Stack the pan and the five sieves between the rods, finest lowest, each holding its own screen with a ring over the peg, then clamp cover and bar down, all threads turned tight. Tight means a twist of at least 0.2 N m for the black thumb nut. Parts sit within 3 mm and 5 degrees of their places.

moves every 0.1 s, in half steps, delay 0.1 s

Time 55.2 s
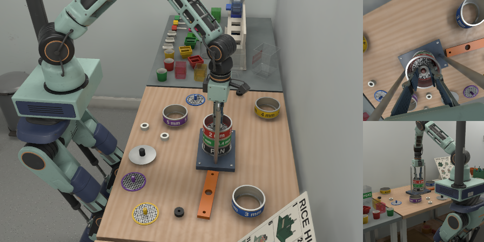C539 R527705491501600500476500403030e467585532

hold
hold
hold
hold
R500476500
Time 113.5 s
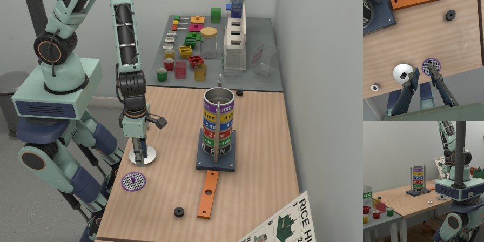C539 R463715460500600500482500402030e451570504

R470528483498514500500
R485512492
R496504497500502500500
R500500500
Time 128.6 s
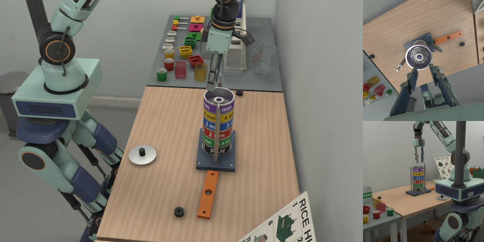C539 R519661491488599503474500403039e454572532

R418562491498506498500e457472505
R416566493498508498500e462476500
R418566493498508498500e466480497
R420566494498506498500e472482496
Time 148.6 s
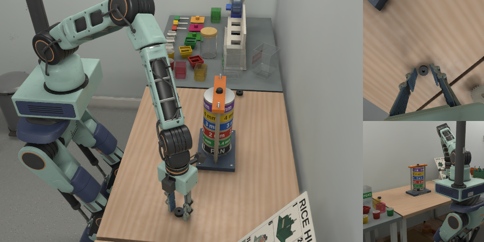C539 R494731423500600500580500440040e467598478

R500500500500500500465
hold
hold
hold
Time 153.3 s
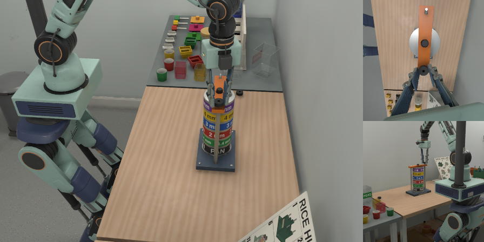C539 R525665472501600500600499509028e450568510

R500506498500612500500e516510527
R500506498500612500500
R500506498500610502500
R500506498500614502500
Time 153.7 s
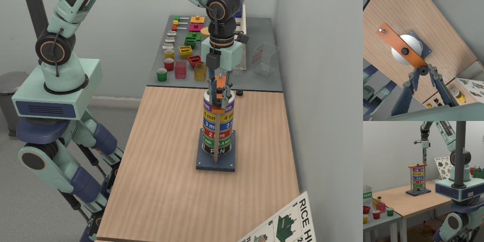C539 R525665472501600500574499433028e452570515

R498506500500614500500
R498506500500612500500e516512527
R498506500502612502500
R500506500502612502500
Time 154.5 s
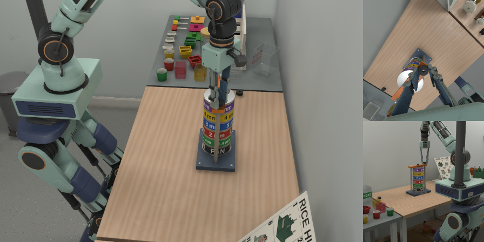C539 R525665472501600500426500433029e458575526

R500506500500614500500
R500506500500612500500
R500506500500610502500e520530527
R500506500500610502500
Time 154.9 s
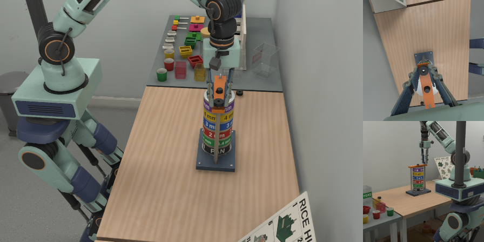C539 R525665472500600500401500511028e462579531

R500504500500612500500
R500504500500612500500e523532524
R502504500500612502500
R502504500500612502500
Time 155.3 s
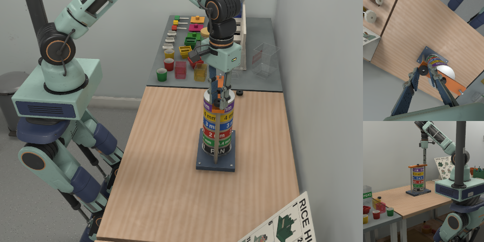C539 R525665472501600500442501581028e466585536

R502504500500610502500
R502504500502610500500e522534516
R502504500502610500500
R502504500500606502510
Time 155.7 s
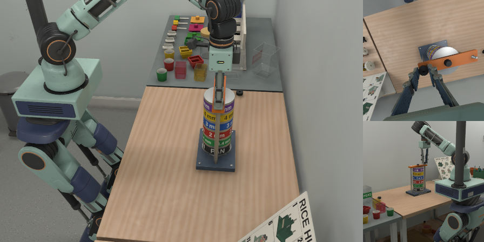C539 R525666472501600500520500598029e470591540

R502504498500566500500
hold
R500500500502504500500
hold
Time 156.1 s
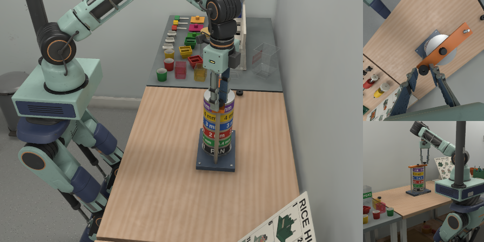C539 R525666472501600500557500582039e472595542

hold
R500502500498492500500
R500502500498454500500e494492501
R500500500500412500500
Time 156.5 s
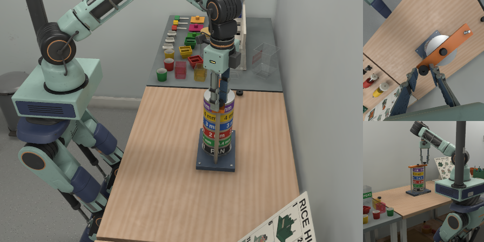C539 R525666472500600499551500586039e472595542

R498500500500396500500e486472488
R498500500500392500500
R500500502500390500500
R502498500500392498500e484474483
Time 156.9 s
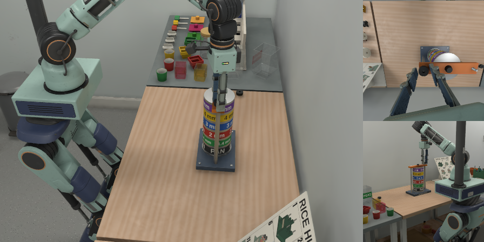C539 R525666472500600500475500597039e469590539

R500500500500392498500
R500500500500390500500
R500500500500392500500
R500500500500392500500e483476479
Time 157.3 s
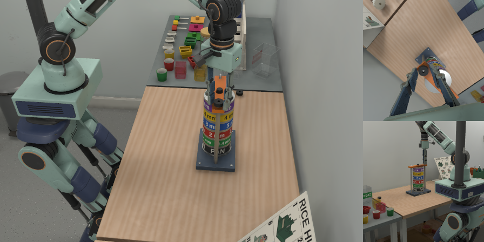C539 R525666472500600500412500548039e465584535

R500500500500390500500
R500498500500392500500
R500500500500392500500e483480477
R500500500500392500500
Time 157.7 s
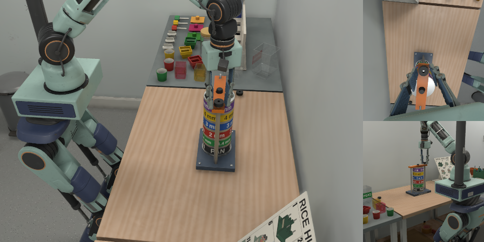C539 R525666472500600500406500467039e461578530

R500500500500392500500
R500500500500390498500e485482477
R498500500500390500500
R500500500500392500500
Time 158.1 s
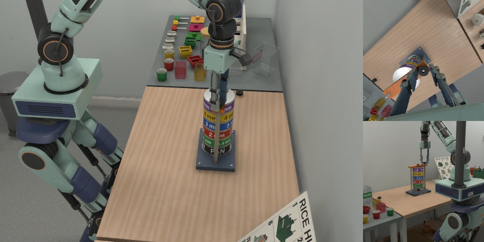C539 R525666472500600500460500408039e458574524

R500500500500392500500
R500498500500392500500
R500500500500392500500e489492480
R500500500500392500500
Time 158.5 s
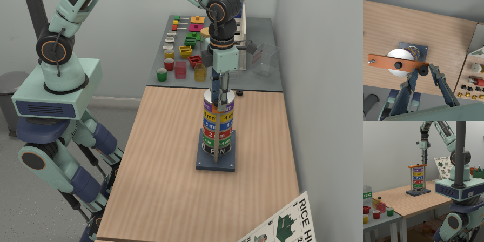C539 R525666472500600500541500409039e454571518

R500500500500392500500
R500500500500392500500
R500500500500390500500
R500500500500392500500e493496483
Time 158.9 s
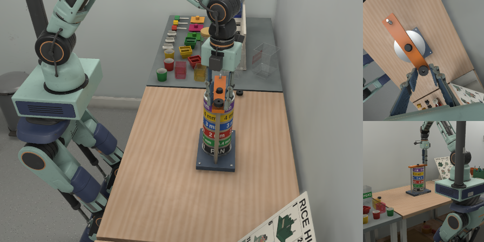C539 R525666472500600500595500468039e452569513

R500500500500394500500
R500500500500390500500
R500498500500392500500
R500500500502398500500
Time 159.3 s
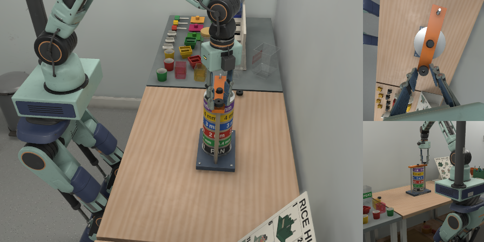C539 R525666472500600499588500548039e450568509

R500500500502438500500
hold
hold
R500500500500500500461
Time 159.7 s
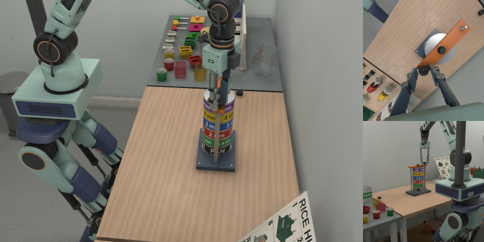C539 R525666472500600500563500577039e449568506

hold
hold
hold
hold
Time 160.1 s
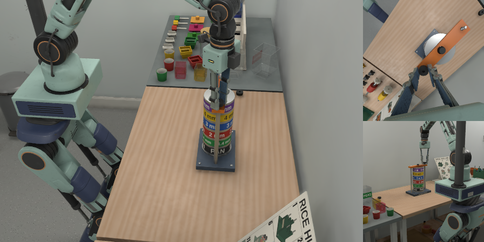C539 R525666472500600500563500578028e449568506

hold
R500500500500508500500
R500500500500548500500e505502517
R500500500500588500500
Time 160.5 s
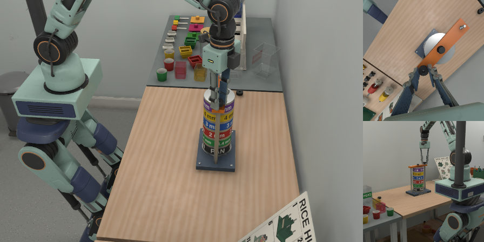C539 R525666472500600500568500573027e449568506

R500500500500606500500
R500500500500610500500
R500500500500612500500
R500500500500612500500
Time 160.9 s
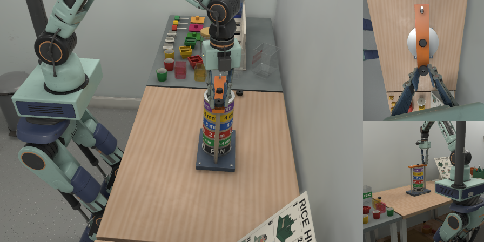C539 R525666472500600500600500502027e450569510

R500500500500610500500e514508528
R500500500500612500500
R500500500500608502500
R500500500500608502500
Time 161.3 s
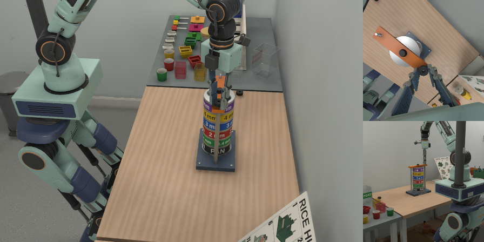C539 R525666472501600500568500426027e453570516

R500500500500608500500
R500500500500610500500e516514527
R500500500500608502500
R500500500500610502500
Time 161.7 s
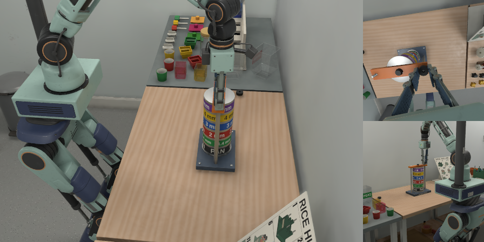C539 R525666472501600500492500400027e455572521

R500500500500612500500
R500500500500602500500e516516525
R500500500500564500500
hold
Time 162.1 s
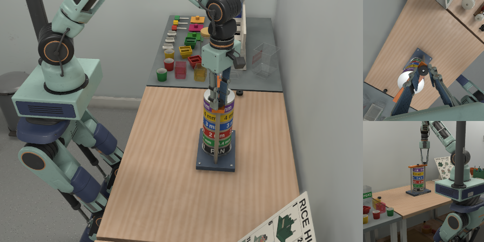C539 R525666472500600500425500434027e459575526

hold
R500500498500500500500
R500500498500508500500
R500500498500546500500
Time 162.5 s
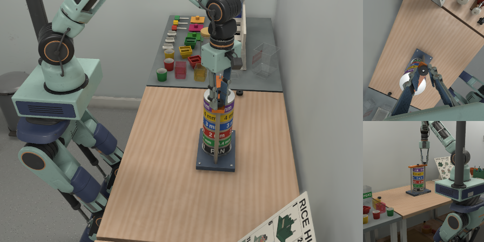C539 R525666472500600500422500438027e459576527

R500500500500588500500
R500500500500606500500e518522527
R500500498500608500500
R500500498500608500500
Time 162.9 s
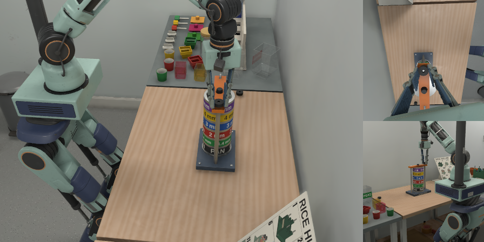C539 R525666472500600500400500498027e462579531

R500500498500610500500
R500500498500612500500e520530527
R500500500500608502500
R500500500498610502500
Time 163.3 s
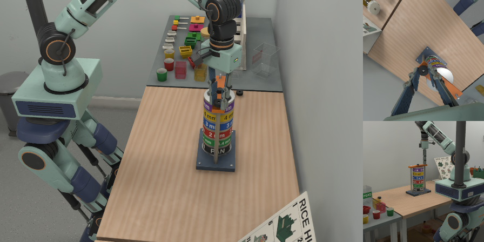C539 R525666472501600500431500572027e465584536

R500500500500610502500
R500498498500610500500e520534517
R500498500500610500500
R500498500500608502500
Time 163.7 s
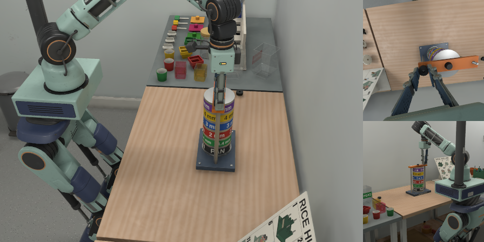C539 R525666472501600500507500600027e469591540

R500498500500604502500
R500498500500566500500
hold
hold
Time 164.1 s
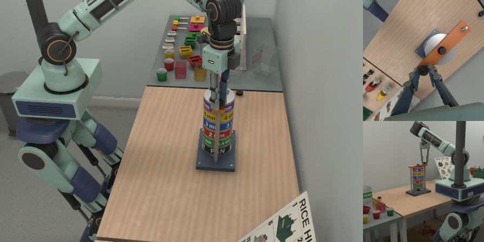C539 R525667472500600500562500578027e472596542

R500498500500500500500
hold
R500498500500500500511
Re504506503
hold
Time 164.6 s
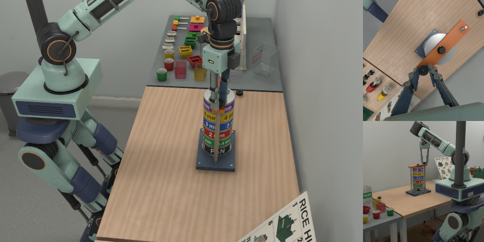C539 R525666472500600500563500578034e472596542

hold
R500500500500492500500
R500500500500454500500
R500500500500412500500
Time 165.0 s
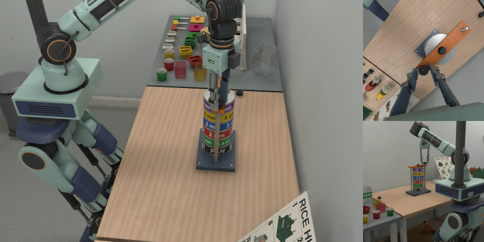C539 R525666472500600500557500582038e472596542

R500500500500394500500e486474488
R500500500500392500500
R500500500500390500500
R498500500500392498500e482470485
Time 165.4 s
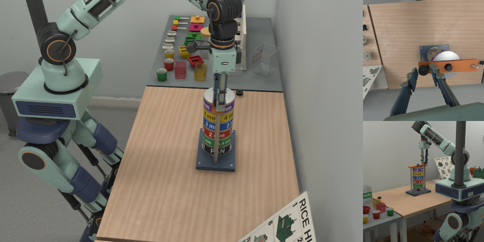C539 R525666472500600500481500598038e469591539

R498500500500390498500
R500500500498392500500
R500498500498388500500e483474479
R500498500500390500500
